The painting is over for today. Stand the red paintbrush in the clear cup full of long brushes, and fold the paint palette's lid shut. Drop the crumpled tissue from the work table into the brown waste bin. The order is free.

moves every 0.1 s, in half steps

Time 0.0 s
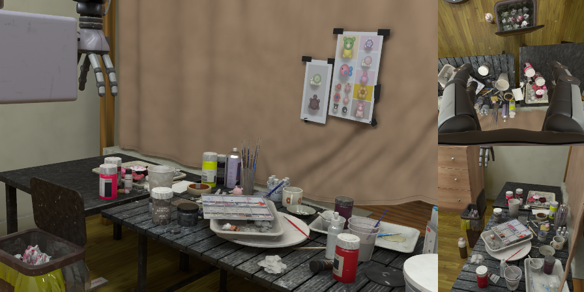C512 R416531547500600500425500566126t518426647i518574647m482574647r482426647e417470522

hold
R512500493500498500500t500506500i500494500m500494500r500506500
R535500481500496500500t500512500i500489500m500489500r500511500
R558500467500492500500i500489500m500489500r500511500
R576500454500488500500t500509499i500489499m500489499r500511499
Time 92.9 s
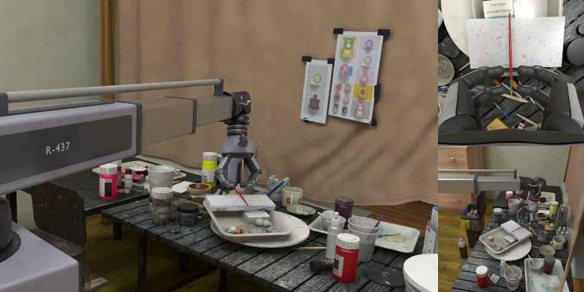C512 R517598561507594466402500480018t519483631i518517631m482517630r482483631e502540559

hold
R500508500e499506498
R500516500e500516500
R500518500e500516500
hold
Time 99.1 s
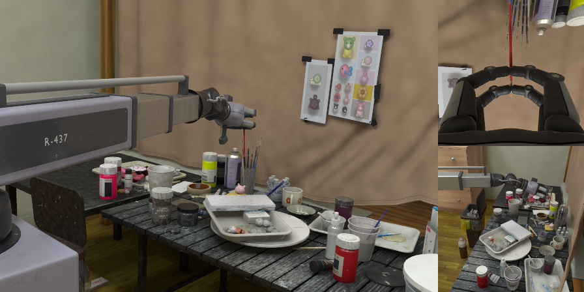C512 R520554601546528584411510545000t519492630i518506630m482508631r482492631e481537526

R513464540526490511500
R523470553520494507500
R522484552510496504500
R518494542
R510498524
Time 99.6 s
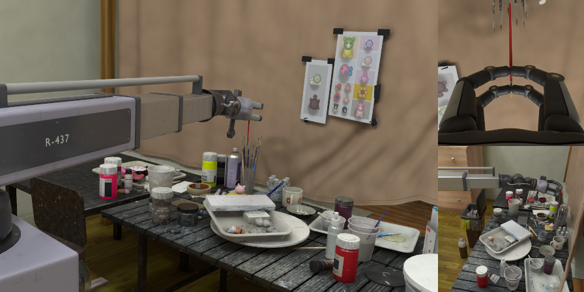C512 R525549613541519589409499542000t519492630i518506630m482507631r482492631e489537534

hold
hold
hold
hold
R498506501e498506501
R500518500e498518501
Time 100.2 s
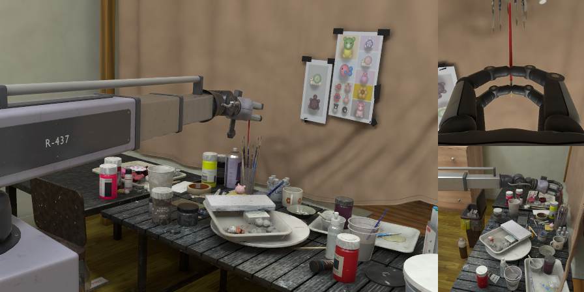C512 R525550613541519589409499542000t519492630i518506630m482507631r482492631e489538535

R500532500e500532500
R500544500e500540500
R500552500e500544500
R500554500e501544502
R500550500e500542500
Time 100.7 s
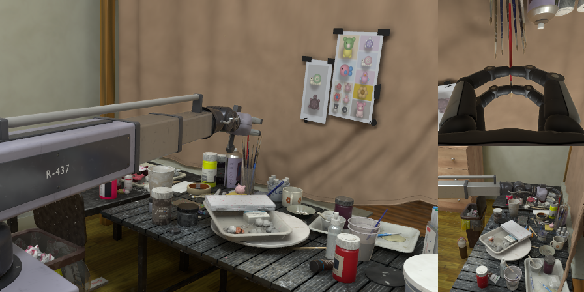C512 R525562613541521589409499542000t519492630i518506630m482507631r482492631e489548536

R500550500e500542500
R500550500e500544500
R500548500e500542500
R500546500e500544500
R500550500e500544500
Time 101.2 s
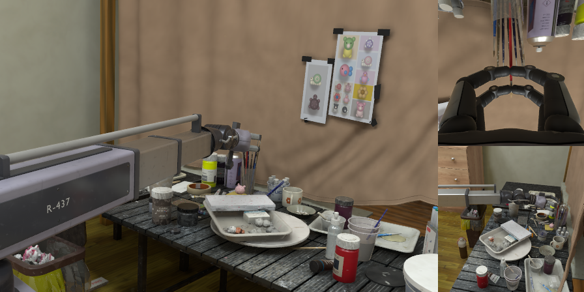C512 R525575613541521589409499542000t519492630i518506630m482507631r482492631e489561536

R500548500e500542500
R500546500e500542500
R500546500e500542500
R500542500e500544500
R500532500e499540498
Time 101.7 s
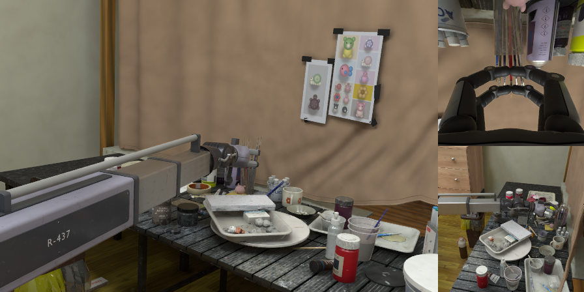C512 R525587613541520589409499542000t519492630i518506630m482507631r482492631e489573535

R500518500e499522498
Re500508500
hold
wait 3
Rt500499500i500501500m500500499r500500499
Rt500494500i500507500m500506499r500495499
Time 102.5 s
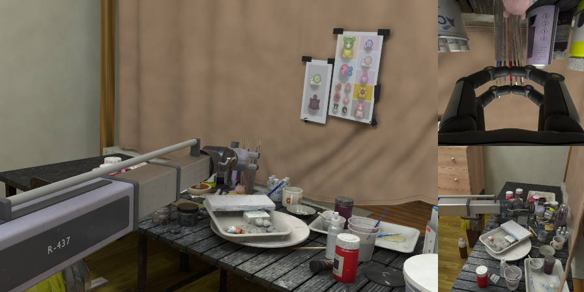C512 R525588613541519589409499542000t519492630i518506630m482508630r482492631e489576535

Rt500490502i500512501m500510500r500490500
Rt500491501
hold
Rm500503500r500497500
hold
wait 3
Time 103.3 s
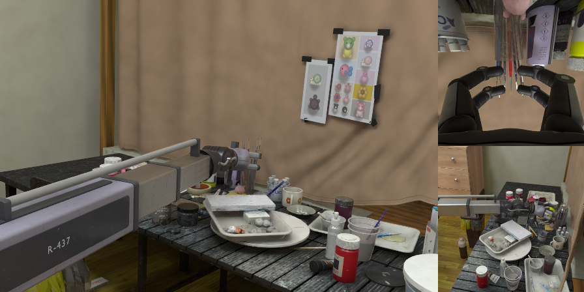C512 R525588613541519589409499542020t519482631i518518631m482518631r482482631e489576535

hold
R495500487t500496500i500505500m500504500r500496500
R487500475t500490501i500510500m500510500r500490500
R486500471
R490500476t500494500
R495500487
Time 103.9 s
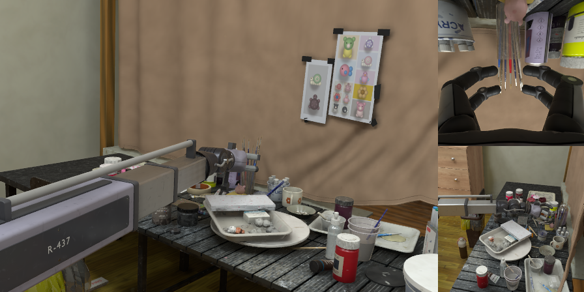C512 R522588608541519589409499542038t519472632i518527631m482527631r482473631e487576530

R498500496t500500499
hold
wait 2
R500492500e500494500
R500480500e500482500
R500466500e500468500
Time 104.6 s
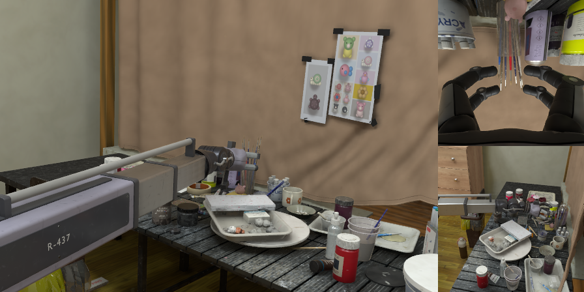C512 R522586607541519589409499542039t519472631i518527631m482528631r482472631e487574529

R500454500e500460500
R500444500e499456498
R500444500e499456498
R500448500498500501500e500458500
R500450500e500458500
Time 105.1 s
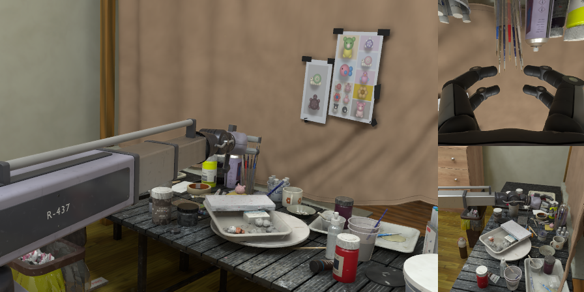C512 R522573607541517589409499542039t519472631i518527631m482528631r482472631e487562529

R500450500e500456500
R500452500e500458500
R500454500e500456500
R500452500e500458500
R500452500e500456500
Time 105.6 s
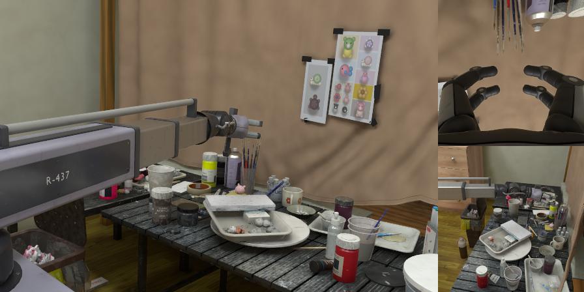C512 R522560607541517589409499542039t519472631i518527631m482528631r482472631e487549529

R500460500e501456502
R500472500e501464502
hold
hold
hold
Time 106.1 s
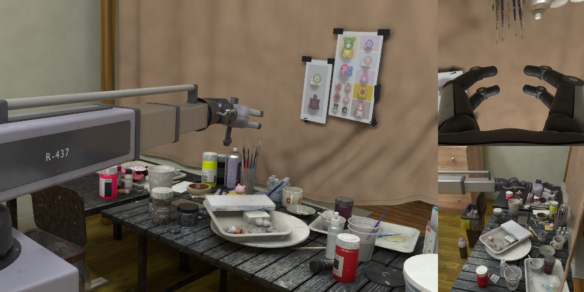C512 R522554607541519589409499542039t519472631i518527631m482528631r482472631e487542529

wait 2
Rt500502502i500500501m500499502r500500502
Rt500517508i500501510m500496510r500504510
Rt500536511i500489519m500493520r500507520
Rt500552505i500483522m500484521r500516521
Rt500553492i500481514m500484514r500516514
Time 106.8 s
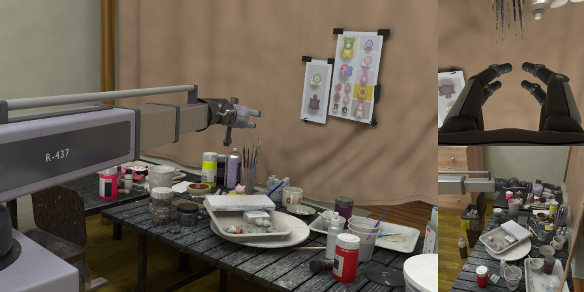C512 R522554607541519589409499542004t519504643i518524650m482525650r482475650e487543529

Ri500487505m500486506
Rt500524485i500488500m500492501r500508501
Rt499516488i500484499m500494500r500506500
Rt497507493i500475492m500491493r500507494
Rt490492500i500472478m500493478r500507478
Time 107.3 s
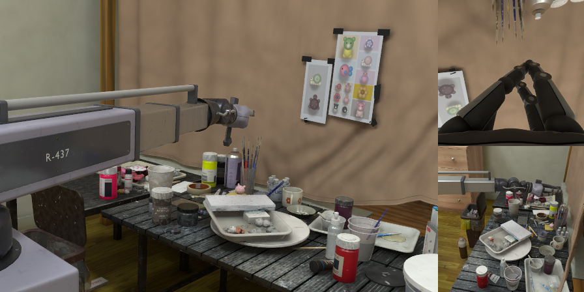C512 R522554607541519589409499542000t518524643i518532657m482509654r482491654e487542529

Rt486479503i500476459m500499461r500502461
Rt485479502i500485456m500505459r500496459
Rt491482502i500491465r500495471
Rt495491500i500502485m500503489r500497489
Ri500502495m500503497r500497497
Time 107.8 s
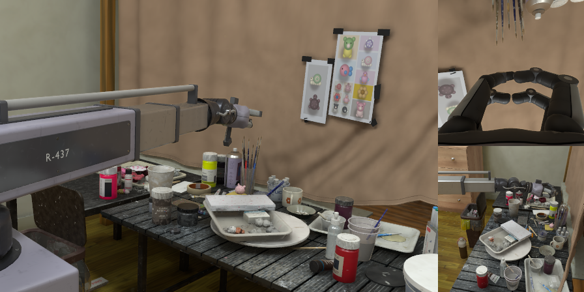C512 R522554607541519589409499542000t501500645i518512612m482510610r482490610e487542529

Rt499499500m500501498r500499498
R496506500496500500500t500500501m500501498
R488520498489500500500t499499502i500500499
R480536498478498500500t500501501i500499499
R472552495470496502500
